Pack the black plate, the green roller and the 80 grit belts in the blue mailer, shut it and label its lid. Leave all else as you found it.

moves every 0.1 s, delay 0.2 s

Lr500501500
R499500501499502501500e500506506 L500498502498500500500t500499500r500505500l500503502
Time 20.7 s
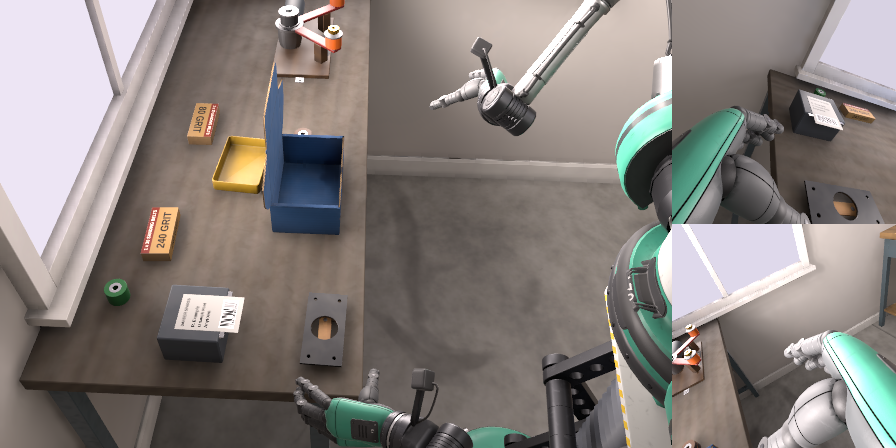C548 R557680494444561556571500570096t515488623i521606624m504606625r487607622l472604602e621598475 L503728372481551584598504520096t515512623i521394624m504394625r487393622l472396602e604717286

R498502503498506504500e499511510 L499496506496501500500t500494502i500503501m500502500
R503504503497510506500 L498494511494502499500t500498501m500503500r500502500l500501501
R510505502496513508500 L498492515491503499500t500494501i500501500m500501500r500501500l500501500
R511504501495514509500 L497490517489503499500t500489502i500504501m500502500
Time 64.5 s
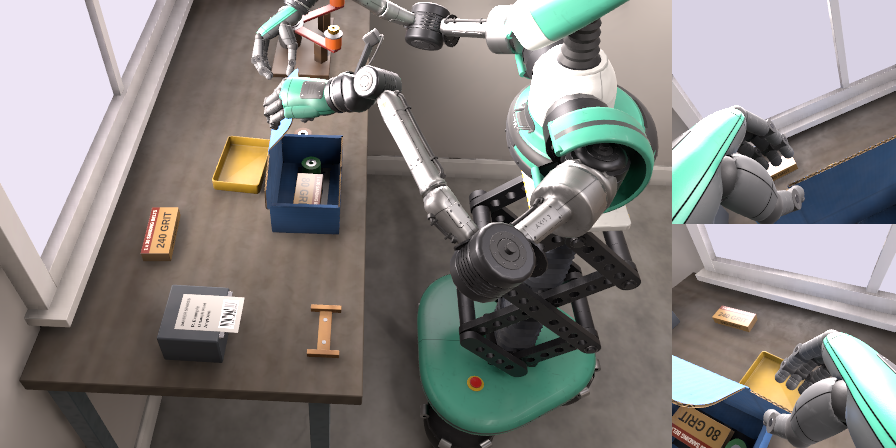C548 R470706542514581443401512493029t515524625i521569625m504569625r488570622l473572609e556708595 L479686480484589543597521492030t515476624i521431626m504431625r487430621l473428609e558681392

L477529482507503482500
L474535486507503483500
L475536489506503485500
L485523494504502490500
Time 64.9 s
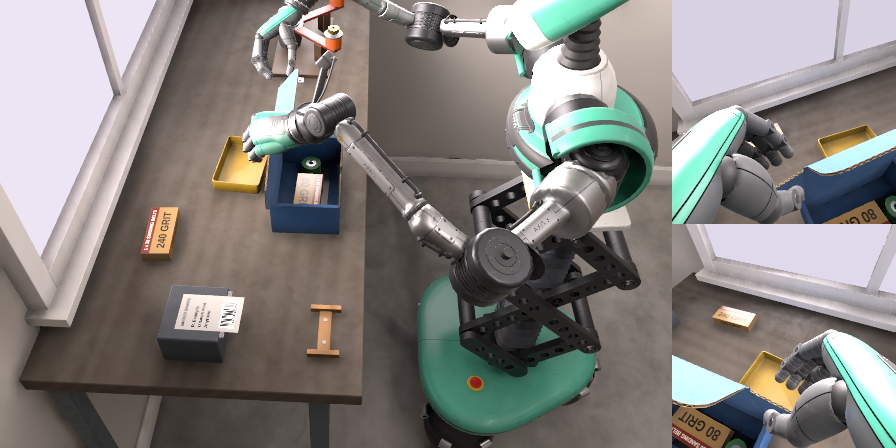C548 R470706542514581443401512493029t515524625i521569625m504569625r488570622l473572609e556708595 L471696472507585552599499488030t515476624i521431626m504431625r487430621l473428609e555685396

L495507498
hold
hold
R500505498500500501500t500503500i500498500m500498500r500497500l500497500 L503503503499499502500t500497500i500504500m500502500r500502500l500503500
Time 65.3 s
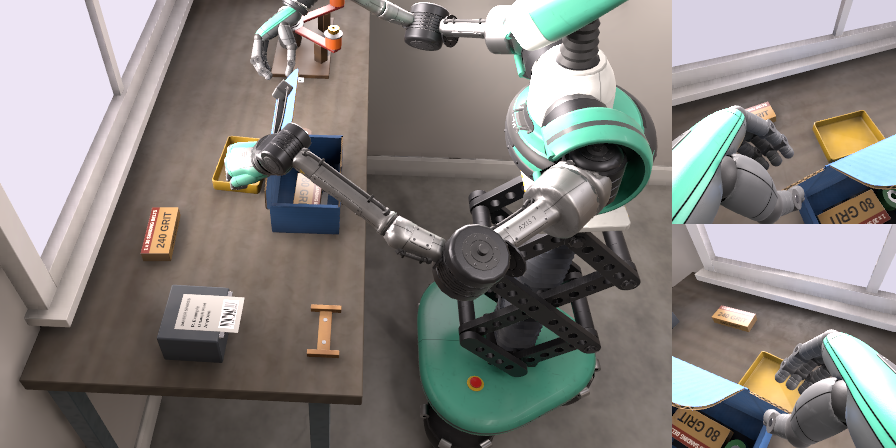C548 R469706542514581443401512493029t515524625i521569625m504569625r488570622l473572609e556708595 L466704470519581556598487485030t515476624i521431626m504431625r487430621l473428609e552688399

R499510496500500502500t500506500i500496500m500496500r500495500l500495500 L503508506500499503500t500495500i500506500m500504500r500504500l500505500
R499511495500500502500m500496500r500495500l500495500 L503510507500499502500t500495500i500506500m500504500r500504500
R500510495t500505500i500496500m500496500r500495500l500495500 L503509507t500496500i500507499m500504500r500505500l500505500
R501510494t500504500i500496500m500496500r500495500l500495500 L503508507t500496500i500506499m500504500r500504500l500505500
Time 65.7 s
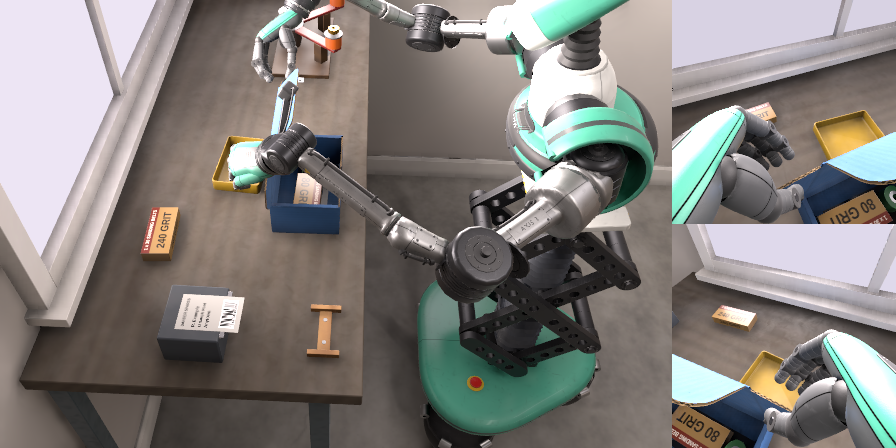C548 R469708541513581443401511493023t515528625i521566625m504567625r488566622l473569609e557710595 L467707472516581556599490487023t515472624i521435626m504434625r487432621l473432609e553689398

R502509493t500505500m500496500r500495500l500495500 L503509507t500496500i500506500m500504500r500504500l500505500
R502510492t500505500i500496500m500495500r500495500l500495500 L502510507t500496500m500505500r500505500l500505500e501500499
R502510493500501500500t500505500i500496500m500495500r500495500l500495500 L502509506500499500500t500496500i500504500m500505500l500505500
R503506496500507500500t500505500i500496500m500495500r500495500l500495500 L503504503501493500500t500496500i500506500m500505500r500505500l500505500
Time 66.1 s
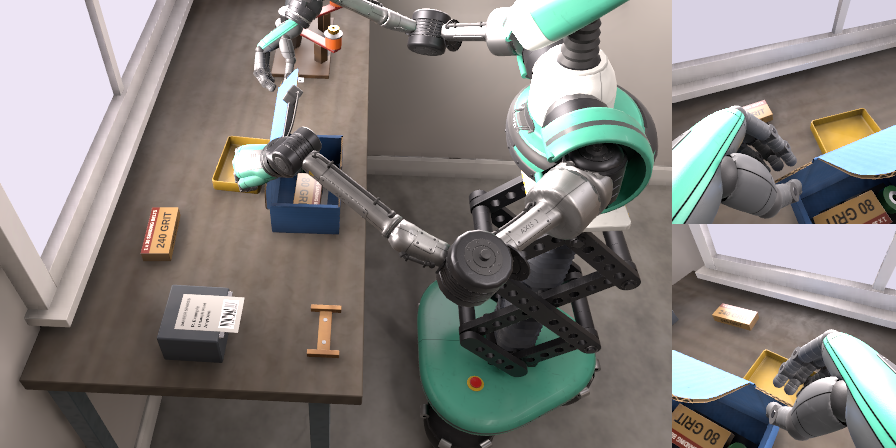C548 R470713538512581443401510493013t515534625i521562625m504562625r488560622l473562609e558713595 L468711475516581556599490487012t515468624i521442625m504438625r487438621l473438609e553690398

R504501499499514499500t500505500i500496500m500495500r500495500l500495500 L505501501501487499500t500495500m500505500r500505500l500505500
R506499500499516499500t500505500i500496500m500495500r500495500l500495500 L506500500501484499500t500495500i500501500m500505500r500505500l500505500
R506500500499516499500t500501499i500496500m500495500r500499499l500496500 L506500500501484499500t500495500m500505500r500505500l500504500
R506500500499517499500i500495500m500499500 L506500500501484499500t500497499i499504499m500501500r501501500l500505500
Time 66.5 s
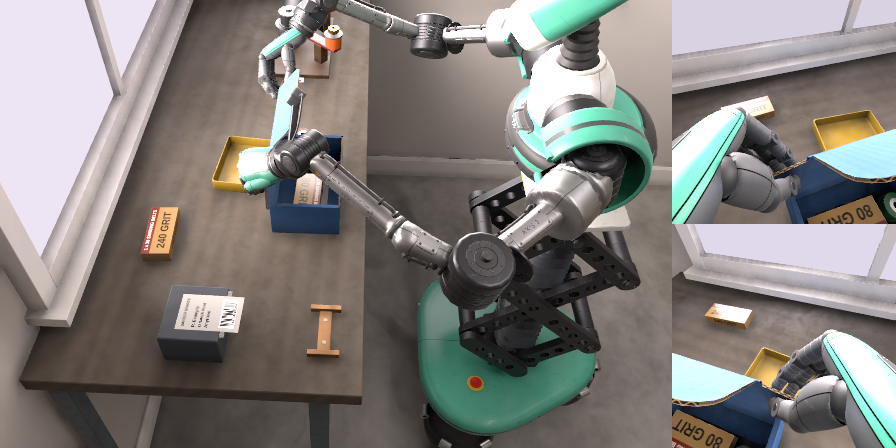C548 R471715537505581441401511506003t515538625i521557625m504555625r487555622l472556609e560716597 L469713476509581558599489500002t515463625i521447626m504444625r487444622l472444609e556689395

R506501499498517499500i500495500 L506500501502483500500t501490496i499508498m501501498r501502499l500503500
R506501499498516500500t501508498i500499499m500498499 L507500502502483500500t502483493i499510496m501503497r501503499l501501500
R506500498498516500500t501515496i500498498m500496499 L507501502502484499500t503481492r500502499l502502499
R506500498497516500500t502521493i500495497m501495498r500498499l500498499 L506500502502484500500t503481493i499509496m500503499
